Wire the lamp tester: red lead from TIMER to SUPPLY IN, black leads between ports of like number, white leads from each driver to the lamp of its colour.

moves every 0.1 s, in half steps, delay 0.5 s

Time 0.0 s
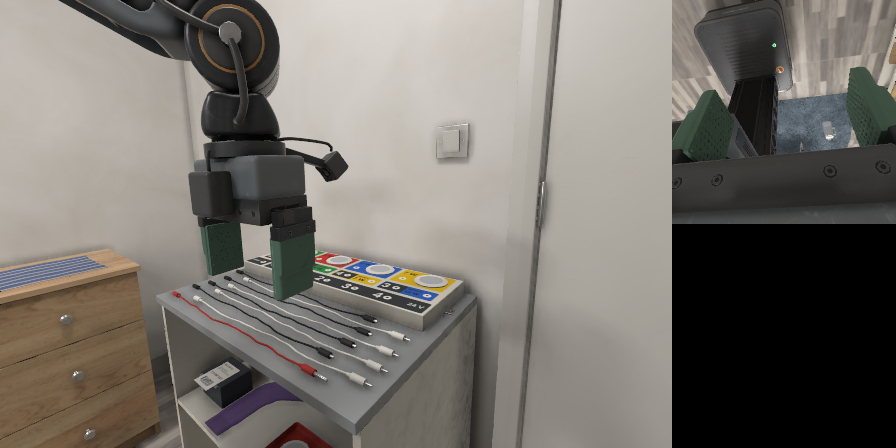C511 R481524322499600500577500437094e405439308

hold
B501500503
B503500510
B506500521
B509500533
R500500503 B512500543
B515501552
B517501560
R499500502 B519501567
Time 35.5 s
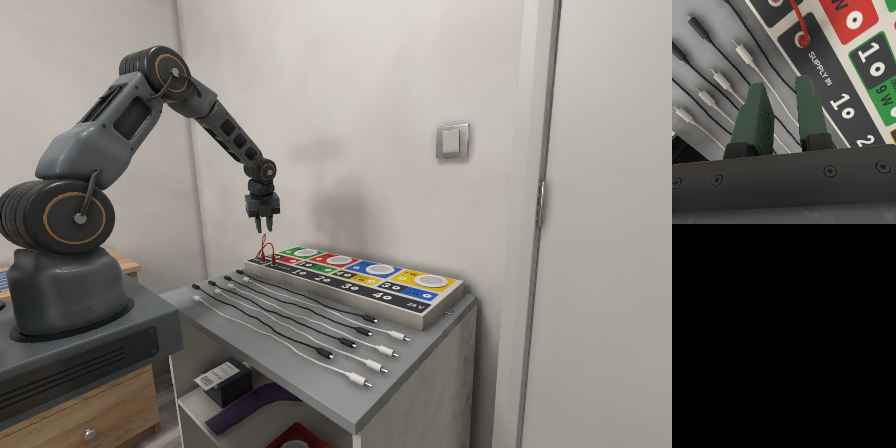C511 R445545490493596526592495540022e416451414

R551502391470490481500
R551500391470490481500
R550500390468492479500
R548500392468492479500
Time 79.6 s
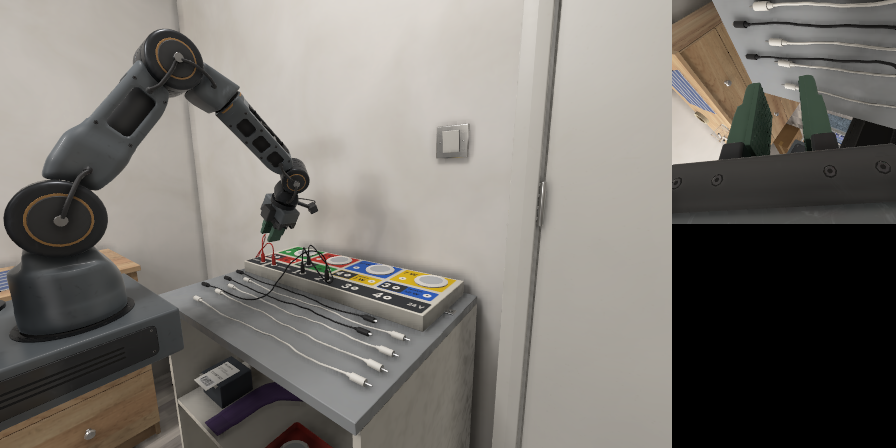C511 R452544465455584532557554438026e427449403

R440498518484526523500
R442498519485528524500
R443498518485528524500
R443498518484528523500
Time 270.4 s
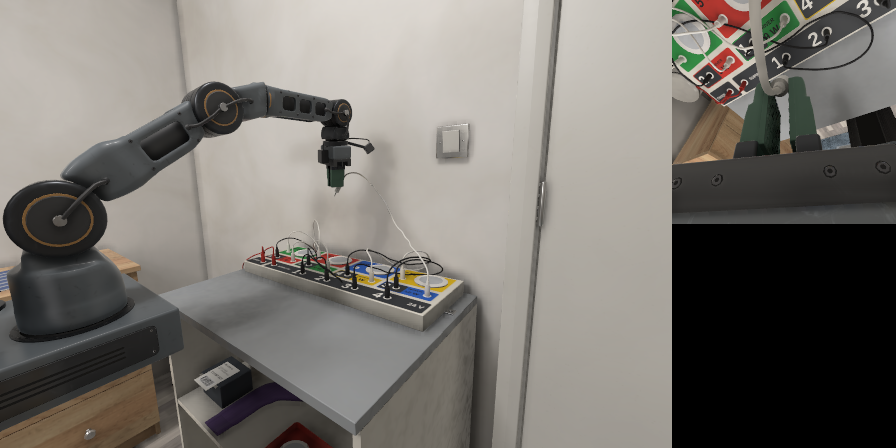C511 R503512479500599512541511409012e441468415

R506608502511492468500
R503612500509494474500
R500610500506494482500
R498606499504496491500
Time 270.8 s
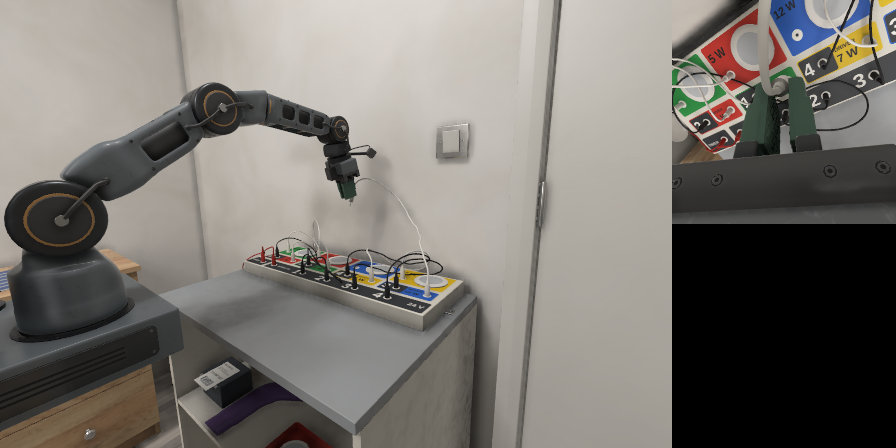C511 R512523485524595521550506413012e440468416

R498594499
R498576499
R498558499
R498538499
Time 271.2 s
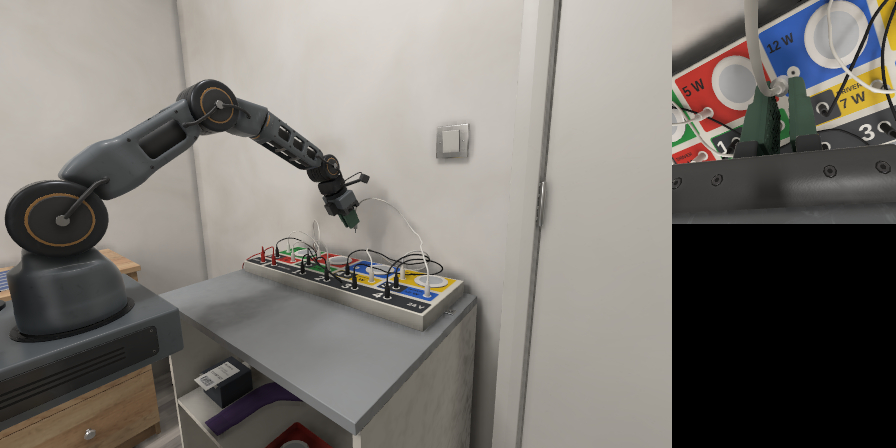C511 R514545486542586529555501417012e438466416

R500524497
R500510500
hold
R500500500
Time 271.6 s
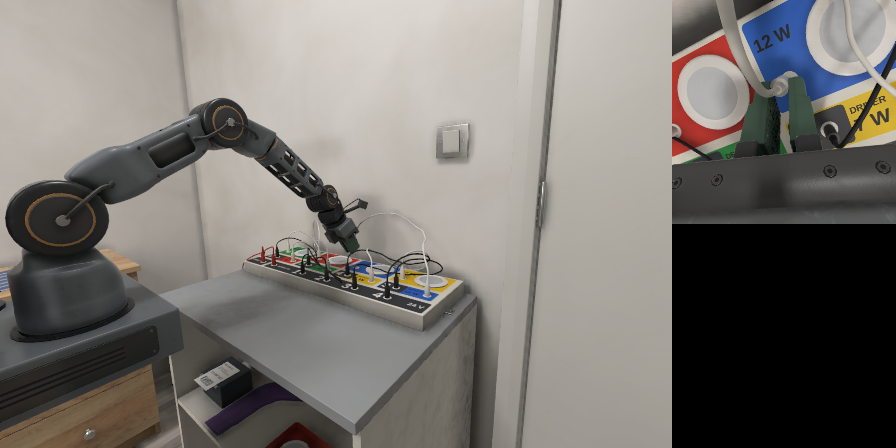C511 R514563486544585530556501417012e442474419

hold
hold
R501504498498500499500
R500508497
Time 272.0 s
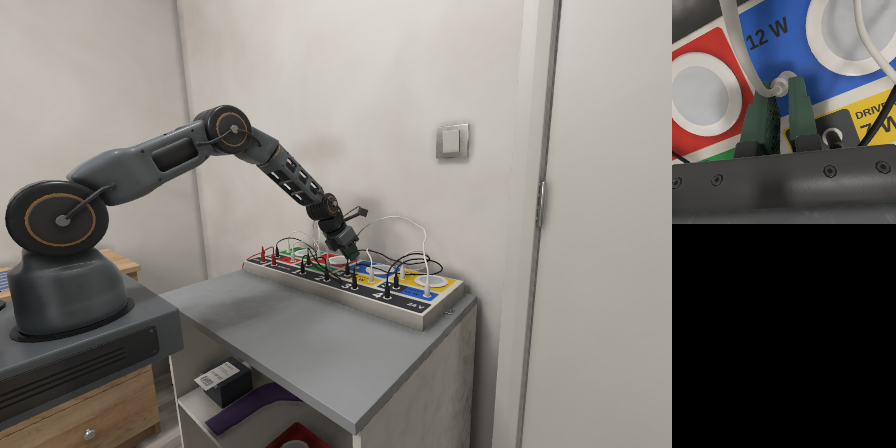C511 R513568486544585530556501417012e443477421

R498510499
R500510500
R500512500
R501514498
R501516498
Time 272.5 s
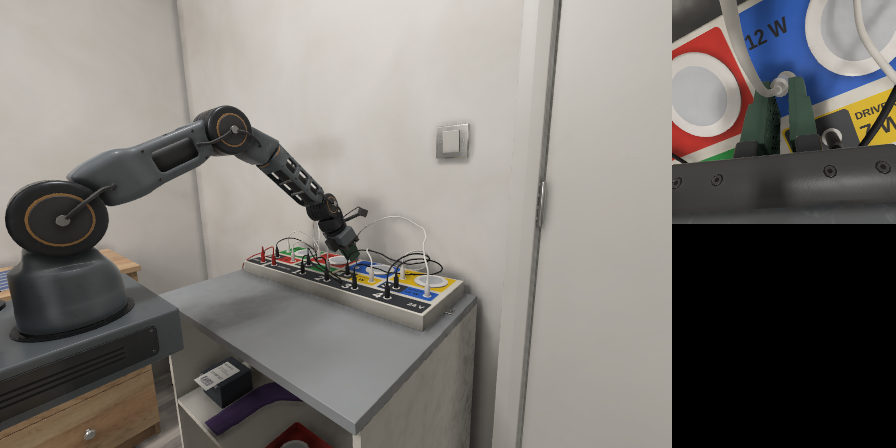C511 R514568485544585530556500417012e443477421

R500522500
R500528500
R500532500
R498534499
